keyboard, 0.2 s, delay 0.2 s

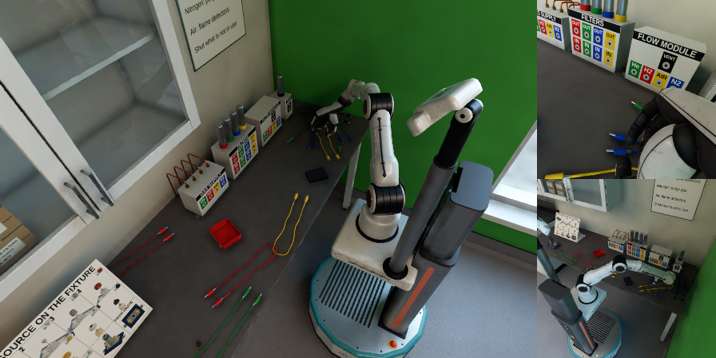R 215 1137 1347, -11 92 -38, -95 1 31, 9, tips 25 45 155, 25 89 157, 9 62 105, -14 57 94, -30 56 85. Base. Camera 2049, -5 73 68, 100 7 0

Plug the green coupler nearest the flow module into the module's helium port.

> a47 r4 w23 e9 x1
